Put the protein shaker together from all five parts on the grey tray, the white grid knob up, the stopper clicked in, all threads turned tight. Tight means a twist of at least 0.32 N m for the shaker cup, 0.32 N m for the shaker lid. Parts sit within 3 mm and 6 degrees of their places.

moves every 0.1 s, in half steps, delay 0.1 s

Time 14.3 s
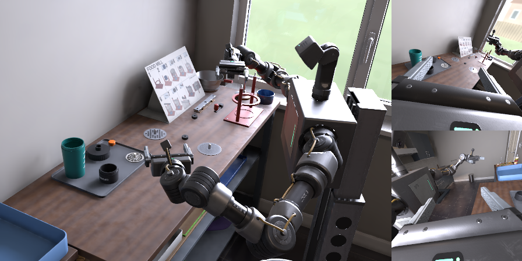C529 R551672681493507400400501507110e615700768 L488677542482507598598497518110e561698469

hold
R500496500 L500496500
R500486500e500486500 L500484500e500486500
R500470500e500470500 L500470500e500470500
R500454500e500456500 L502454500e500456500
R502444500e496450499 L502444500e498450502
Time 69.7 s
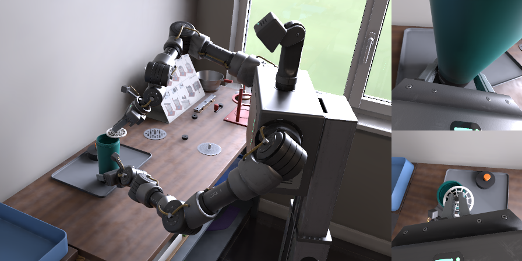C529 R436705615432572508511500599011e496628666 L430753615444542572579500562075e504720512

R482516483
R495510495
R498506500
hold
hold
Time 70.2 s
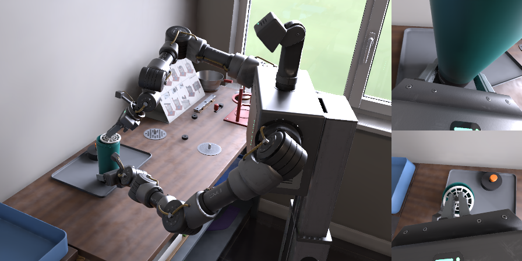C529 R432708612431572507511500599011e493631661 L430753615444542571579500562075e504720512

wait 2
R492500501
R484500500
R486502500
R492504499
R498504500
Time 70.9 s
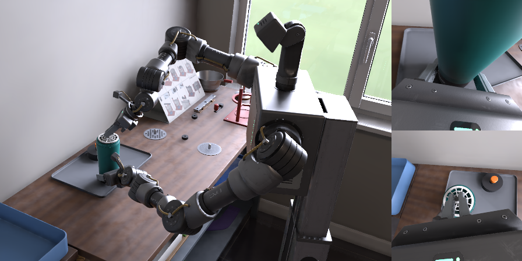C529 R430708612431572507511500599011e493632661 L430753615444542572579500562075e504720512

R498506500e499498496
R500506500
R500506500
hold
hold
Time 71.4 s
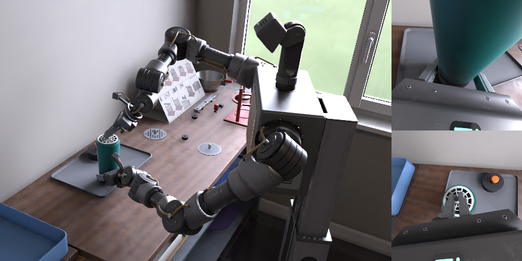C529 R430709612431572507511500599011e492632660 L430753615444542572579500562075e504720512

hold
R500506500
R500510500
R500512500
R500510500
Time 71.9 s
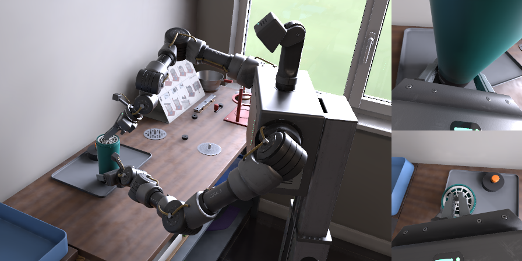C529 R430710612431572507511500599011e492633660 L430753615444542571579500562075e504720512

hold
R498502500
hold
hold
R500502500500502500537
hold
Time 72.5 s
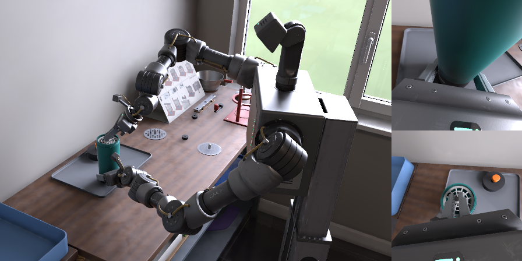C529 R430711612431572507511500599011e492634661 L430753615444542572579500562075e504720512

hold
hold
hold
hold
R498494502
R498484502
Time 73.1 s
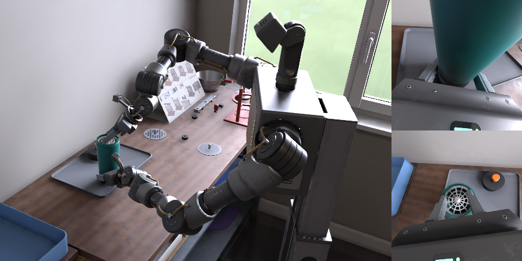C529 R430712612431572508511500599048e492634660 L430753615444542571579500562075e504720512

R489470508500498500500
R477454517
R465448533500498502500
R454452548500498502500
R456478560500496502500
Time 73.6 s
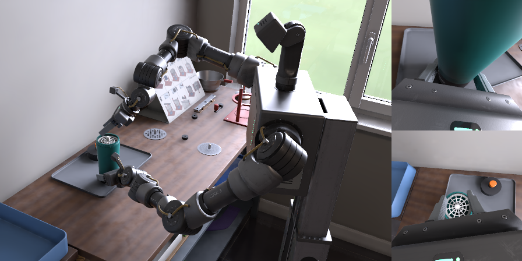C529 R426703615431572507510500599048e494629663 L430753615444542572579500562075e504720512

R467510568499496504500
R482546574501496504500e529536559
R496574576501496504500e533550562
R506590578499496504500e535558562
R512598579499496504500e539568563
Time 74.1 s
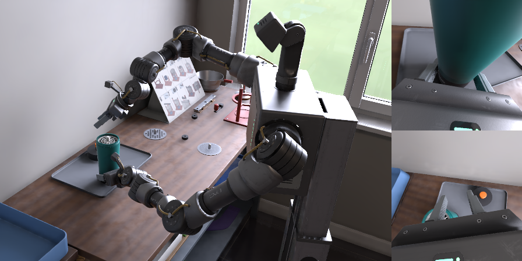C529 R419708632429570505507500600048e501635676 L430753615444542572579500562075e504720512

R510596578499496504500e542564555
R510596576499496504500
R508588568
R504578555500496502500
R498556536
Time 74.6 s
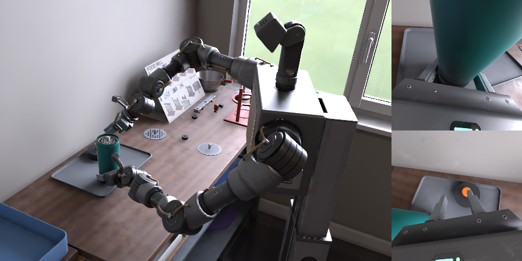C529 R421731650427569503505500600048e510650689 L430753615444542572579500562075e504720512

R497538522
R496520510
hold
hold
hold
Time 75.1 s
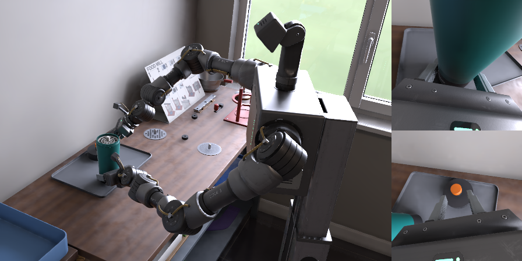C529 R421740656427568502503500600048e512656690 L430753615444542572579500562075e504720512

R498502498500500500540
R496506499500500500540
R492514499500500500540
R490518500500500500540
R488524500502500500540
R486526502502500500533
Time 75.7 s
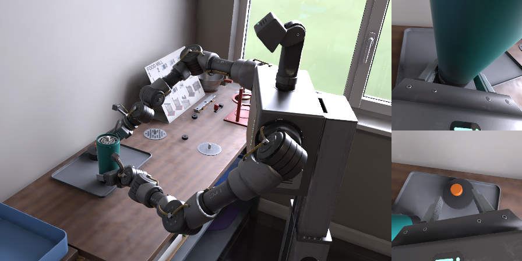C529 R420742656427568502503500600077e511658689 L430753615444542572579500562075e504720512

R484528500
R484528502
R486530500
R484530502
R484530500
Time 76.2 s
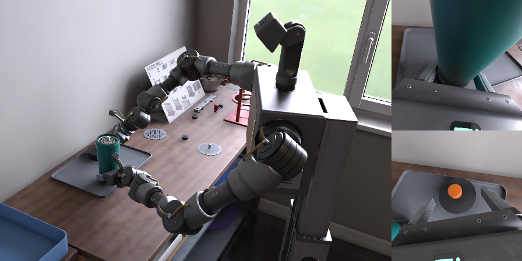C529 R416749656427568503503500600110e508663685 L430753615444542571579500562075e504720512

R484528500
R488520500
R494514501
R496506499
hold
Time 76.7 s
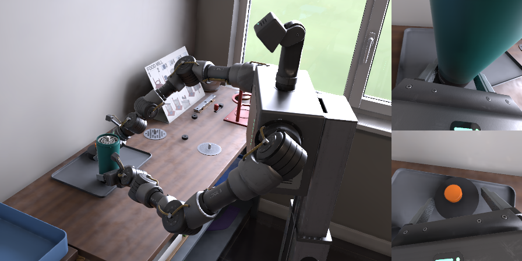C529 R413755656427568503503500600110e506667681 L430753615444542572579500562075e504720512

hold
hold
R500500502500500500477
hold
hold
hold
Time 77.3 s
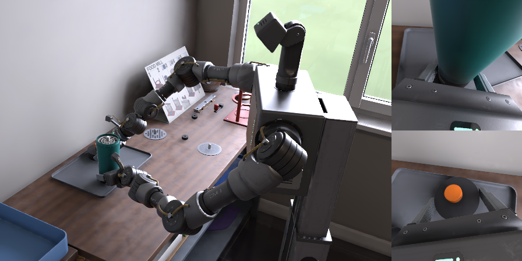C529 R413755656427568503503500600100e506668681 L430753615444542571579500562075e504720512

hold
R500492498500500500492
R503480496e499480504
R504456490
R507434483
R511410471498498500500
